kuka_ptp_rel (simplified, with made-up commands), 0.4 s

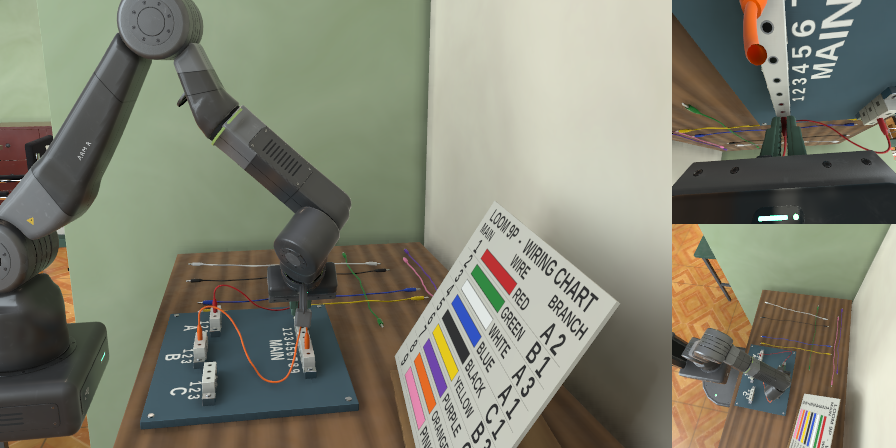R joints 11 46 86 47 66 -127, 522 19 57, 1 68 -74, -100 1 -1, 7. Torso joints 398. Base. Camera 428 -1018 479, 15 96 -25, 99 -16 -1

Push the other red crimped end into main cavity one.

PTP_REL {A1 0.04, A2 -0.11, A3 -0.12, A4 -0.13, A5 0.34, A6 0.31}
GRIP(18.9)
